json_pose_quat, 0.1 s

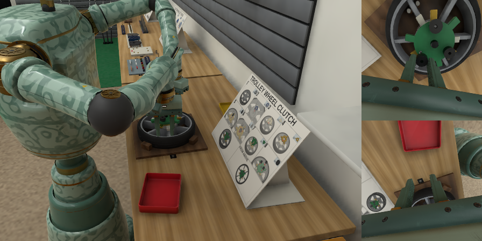R 399 -112 160, 0 1 -100, -99 -12 0, 33. L 409 137 123, 0 0 -100, -85 53 0, 24. Base. Camera 500 -909 679, -5 86 -51, 100 6 -1
{"right": {"position": [0.399, -0.112, 0.160], "rotation": [0.003, -0.747, 0.665, 0.002], "gripper": 0.033}, "left": {"position": [0.409, 0.137, 0.123], "rotation": [0.001, -0.487, 0.874, 0.001], "gripper": 0.024}, "base": [0.000, 0.000, 0.000]}

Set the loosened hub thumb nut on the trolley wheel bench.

{"right": {"position": [0.390, -0.059, 0.153], "rotation": [-0.001, -0.723, 0.690, 0.004]}, "left": {"position": [0.408, 0.178, 0.132], "rotation": [0.001, -0.340, 0.940, 0.001], "gripper": 0.000}}
